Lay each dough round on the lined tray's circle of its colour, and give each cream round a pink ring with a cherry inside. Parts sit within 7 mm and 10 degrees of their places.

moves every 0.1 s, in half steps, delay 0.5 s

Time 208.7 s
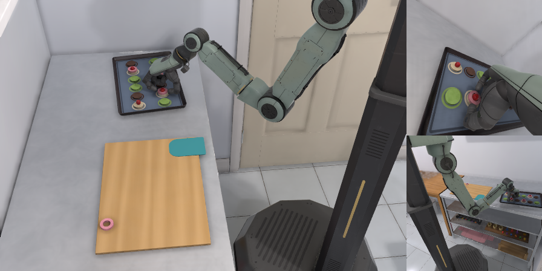C542 R460745590498600501404498526025t522525628i522587631m508552588r487548578e557722542

R488476445
R486484427
R484492411
R482496404
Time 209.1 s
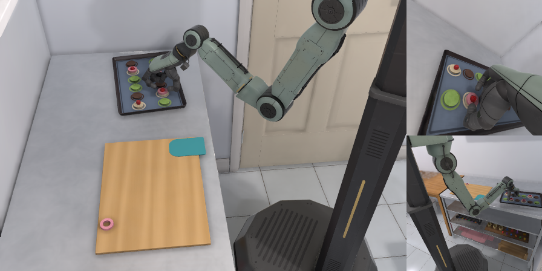C542 R460740589498600501404497526026t522525629i522588631m507552589r487549579e556722543

R481498400
R481502400
R481502400
R479500400
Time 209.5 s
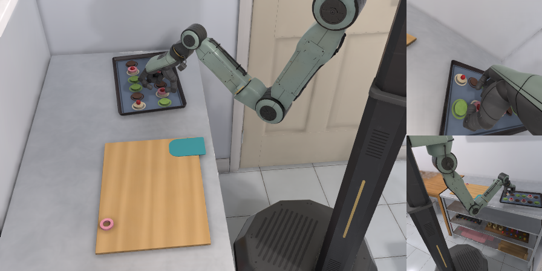C542 R457736575498600501404497526027t522524628i522589631m507552589r487549579e556723537

R479500400
R481500400
R481500400
R479498400
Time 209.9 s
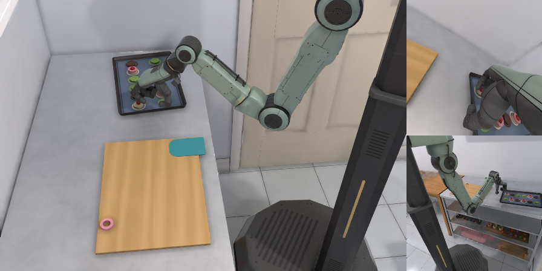C542 R453736552498600501404498526027t522524628i522589631m507552589r487549579e556724530

R479500400
R481500400
R481500400
R481500400
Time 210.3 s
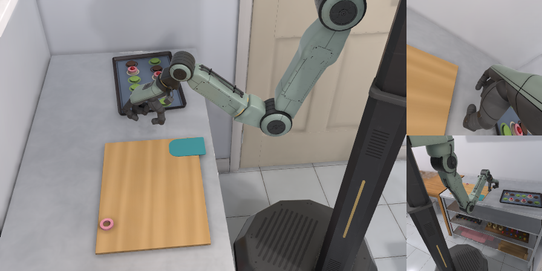C542 R449736530498600501404498526027t522524628i522589631m507552589r487549579e554723523

R481500400
R481500400
R481500400
R481498400
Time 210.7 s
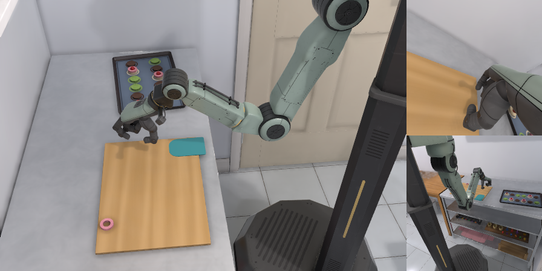C542 R444736507498600501404498526027t522524628i522589631m507552589r487549579e549721516

R479498400
R479500400
R481500400
R481500402
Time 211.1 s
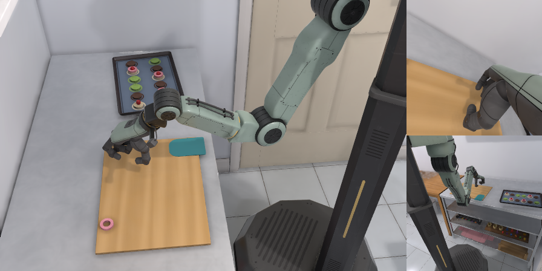C542 R440736484498600501404498526027t522524628i522589631m507552589r487549579e543717506

R484500411
R487504425
R488508443
R492510459
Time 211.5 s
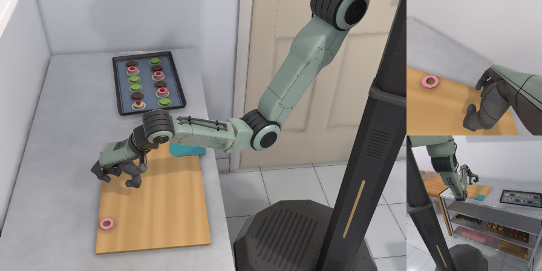C542 R436736461498600501404498526027t522524628i522589631m507552589r487549579e536711495

R496512476
R498510490
R500506498
hold
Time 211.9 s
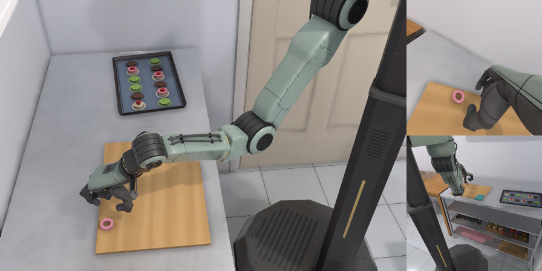C542 R432737443498600501404498526027t522524628i522589631m507552589r487549579e531704485

hold
hold
R500518500
R500532500
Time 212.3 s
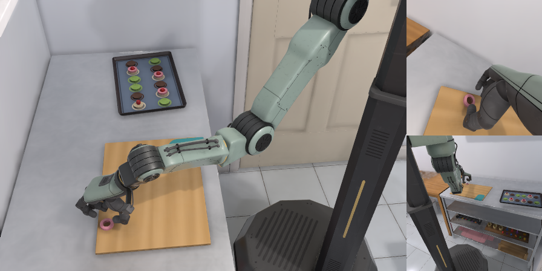C542 R431739438498600501404498526027t522524628i522589631m507552589r487549579e531702483

R500530502
R500520500
R500510500
hold
hold
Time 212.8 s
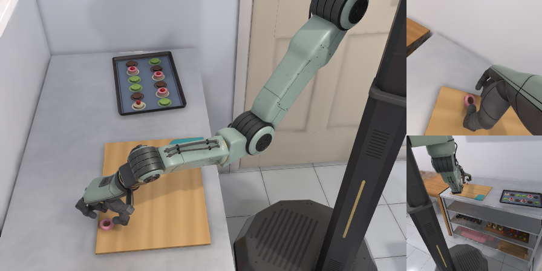C542 R431742438498600501403498526027t522524628i522589631m507552589r487549579e531703484

Rt500503500i500496499
Rt500505500i500495500
Ri500495500
Rt500503500i500495500
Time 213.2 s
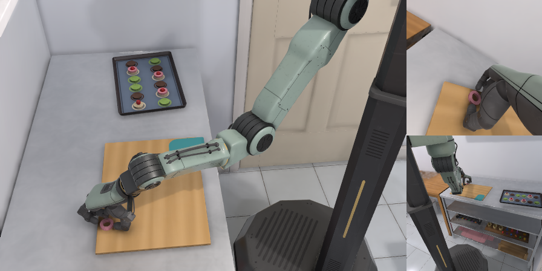C542 R431746438498600501404498526027t522524628i522589631m507552589r487549579e532703484

Rt500502500i501495500
Rt500502500i501495500
Rt500499500i500499500
Ri500500499m500500498r500500499
Rt501502499i500498499m501500497r500500497
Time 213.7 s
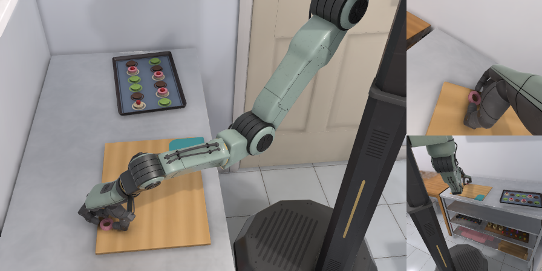C542 R431745438498600501404498526020t522529628i523583631m507552589r487549579e532703484

hold
Rm500500498r500500498
Rt499500500r500500499
Rm500500499
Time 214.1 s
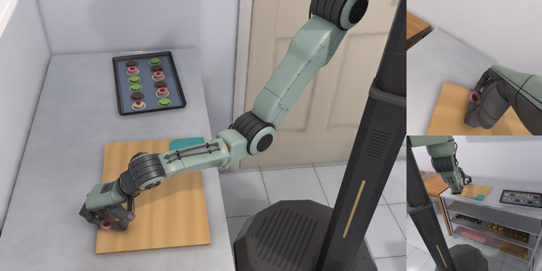C542 R431745438498600501404498526018t522529629i523580631m507552589r487549579e532703484

R500498500r500500499
R500492500
R500484502
R500478502
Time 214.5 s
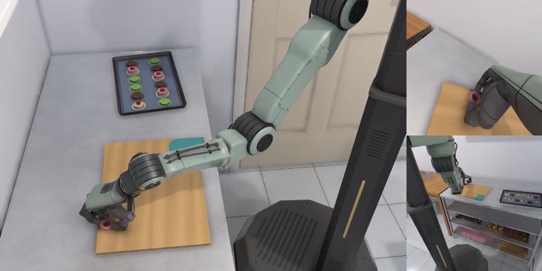C542 R431745438498600501404498526017t523530628i523580630m508552586r487549576e532703484

R501472512
R503468526
R504472547
R505478567
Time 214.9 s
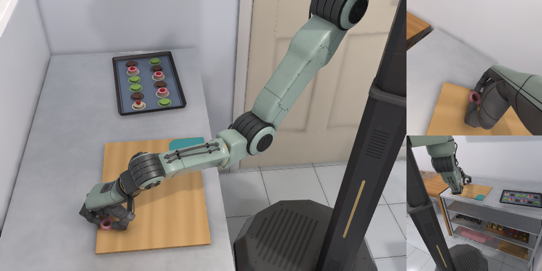C542 R431744438498600501403498526017t522530628i523579630m508552585r487549575e531703484

R507488585
R506494597
R506500604
R506500606
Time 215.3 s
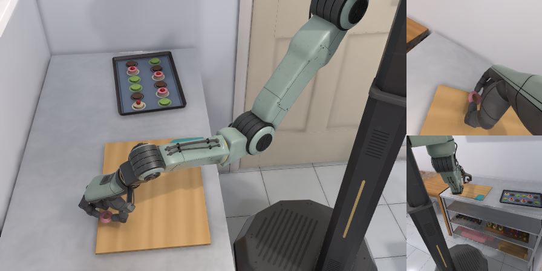C542 R432738442497600500403497526017t522530628i523579630m508552585r487549575e532705487

R508500603
R508500603
R508500605
R506500606
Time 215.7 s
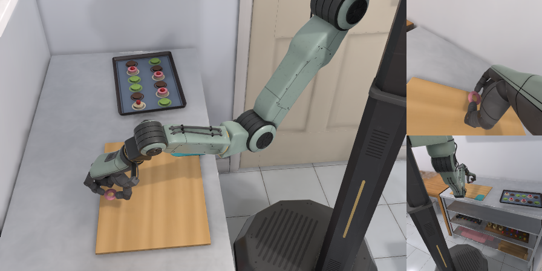C542 R433735459497600500403497526017t522530628i523579630m508552585r487549575e535710495

R506500604t500501500
R508500603
R508500603i500498500
R508500605
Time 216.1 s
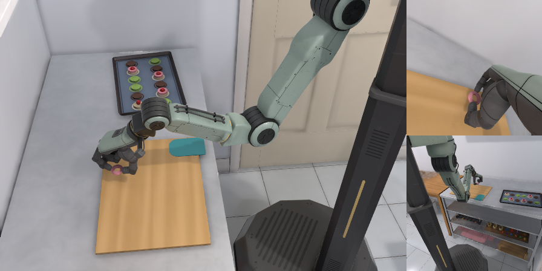C542 R434735485497600500403498526017t522530628i523579630m508552585r487549575e540716509

R506500606
R506500604
R508500603
R508500603
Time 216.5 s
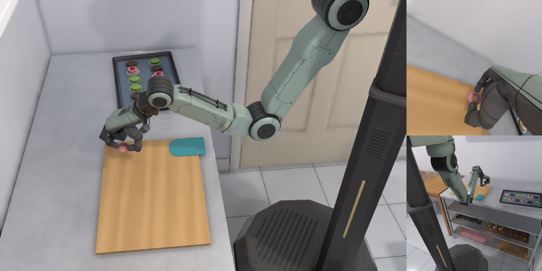C542 R435735506498600500403498526016t522530629i523579630m508552585r487549575e542718516

R508500603
R508500603
R506500597
R505502585502498500500
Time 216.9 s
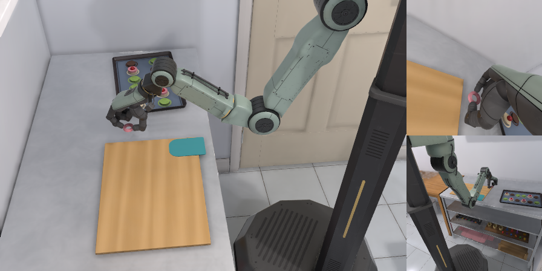C542 R437735533498600500403498526016t522530629i523579631m508552585r487549575e544719527

R505506569
R505510552
R503510534
R501510518
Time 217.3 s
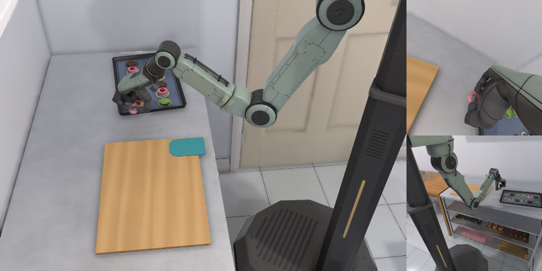C542 R438736556498600500403498526016t522530629i523579631m508552585r487549575e544719535

R500510508
hold
hold
hold
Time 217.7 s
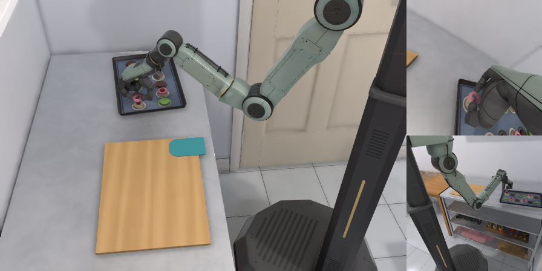C542 R439737570498600501403498525016t522530629i523579631m508552585r487549575e543718540

R500506498
R499514496
R499520496
R500522498
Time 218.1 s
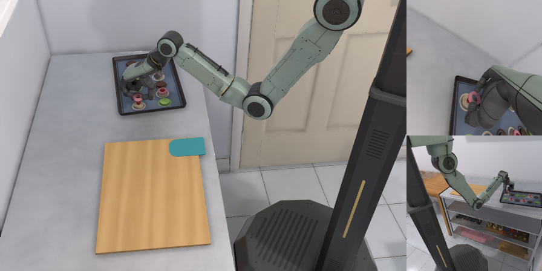C542 R439739572498600501403498525016t522530629i523579631m508552585r487549575e544718540

R500520500499500502500
R500516500
R500508500500500500500i500499500
R500502500t500499500i500501500
hold
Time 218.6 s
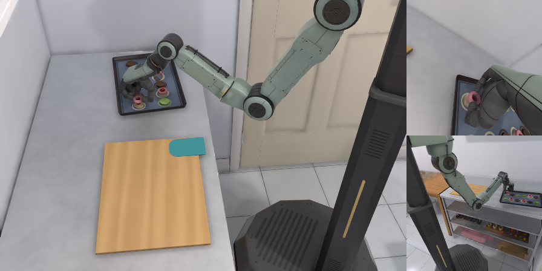C542 R439742571498600501403498525016t522530629i523579631m508552585r487549575e545718539

Rt500498500i500501500
Ri500501500
Rt500497500i500503500
Rt500495500i499507500m500500501r500500501
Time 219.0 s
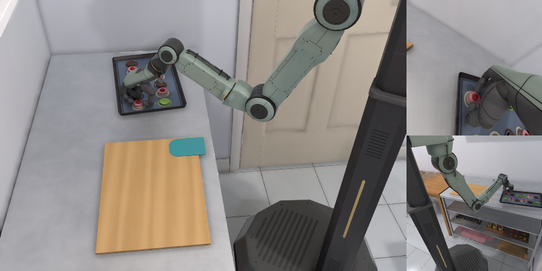C542 R439745571497600501403497525016t522530629i523579631m508552585r487549575e546719539

Rt500496500m500500503r500500503
Rt500499500m500500503r500500503
R500498500t500501500m500500503r500500503
R500494500
R500488500
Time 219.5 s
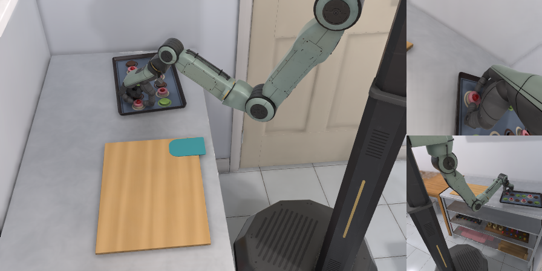C542 R439745571497600501403497525021t522527629i523582631m508552585r487549575e546719539

R500478500
R502468500t500499500i500502499
R505458497t499495504i499505503
R511448493t497492509i498505507
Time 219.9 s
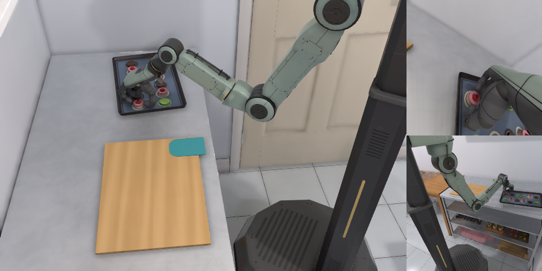C542 R439745571497600501403497525025t522525629i522587631m508552589r487549579e546719539

R519436485t497491514i498510514
R529428474t499492514i499510515
R542426463t501493510
R553428456t503496505i500502504
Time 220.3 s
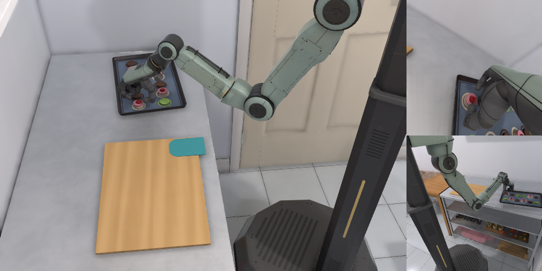C542 R439739571497600501403497525026t522524629i522588630m508552589r487549579e544718540

R553440456
R549454459t502500501
R541468465t501499500
R532480473t498500500
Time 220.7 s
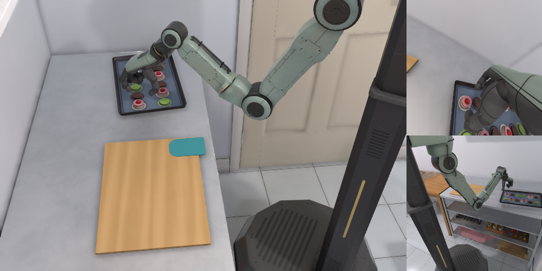C542 R445724567497600501403497525045t519513645i520602648m508552589r487549579e543718539

R522488482
R512492489
R505496495t499500500
hold
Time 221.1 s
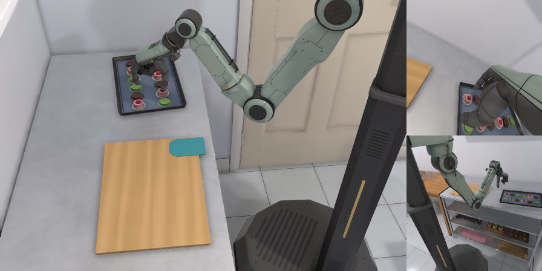C542 R456712558496600501403496525048t522510649i520602650m508552589r487549579e545719536

hold
hold
hold
hold
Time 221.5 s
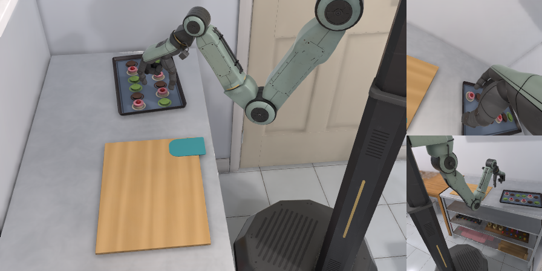C542 R460709554497600501403497525048t520510649i520602650m508552589r487549579e545719535

hold
hold
hold
hold
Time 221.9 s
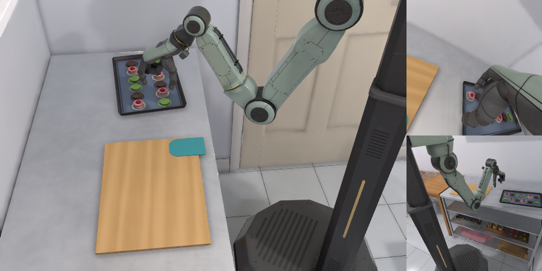C542 R460709554497600501403497525048t520510649i520602650m508552589r487549579e545719535

hold
hold
hold
hold
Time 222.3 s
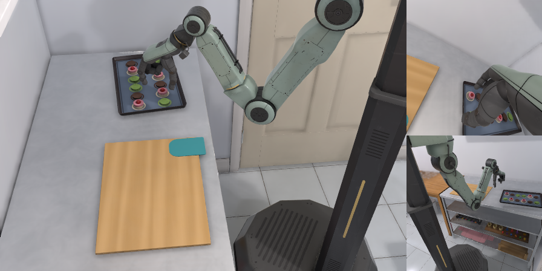C542 R460709554497600501403497525048t520510649i520602650m508552589r487549579e545719535

done
